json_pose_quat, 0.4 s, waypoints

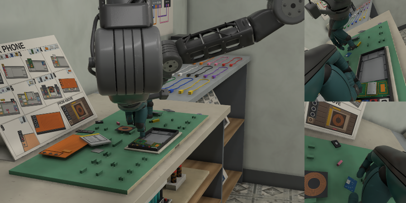R 217 -224 32, 2 5 -100, 85 -52 -1, 19, tips 16 23 106, 17 70 107, 6 43 74, -10 40 66. L 133 -48 48, 2 -24 -97, -38 90 -23, 0, tips 21 -44 81, 17 -48 124, 6 -43 75, -10 -40 66. Base. Camera -336 1023 419, 37 -90 -24, -93 -38 -1
{"right": {"position": [0.217, -0.224, 0.032], "rotation": [0.016, -0.872, -0.489, -0.023], "gripper": 0.019, "thumb": [0.016, 0.023, 0.106], "index": [0.017, 0.070, 0.107], "middle": [0.006, 0.043, 0.074], "ring": [-0.010, 0.040, 0.066]}, "left": {"position": [0.133, -0.048, 0.048], "rotation": [0.012, 0.192, -0.974, 0.123], "gripper": 0.000, "thumb": [0.021, -0.044, 0.081], "index": [0.017, -0.048, 0.124], "middle": [0.006, -0.043, 0.075], "ring": [-0.010, -0.040, 0.066]}, "base": [0.000, 0.000, 0.000]}

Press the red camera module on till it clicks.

{"right": {"position": [0.216, -0.225, 0.032], "rotation": [0.015, -0.872, -0.489, -0.023]}, "left": {"position": [0.138, -0.049, 0.042], "rotation": [-0.101, 0.352, -0.905, 0.219], "index": [0.017, -0.048, 0.125]}}
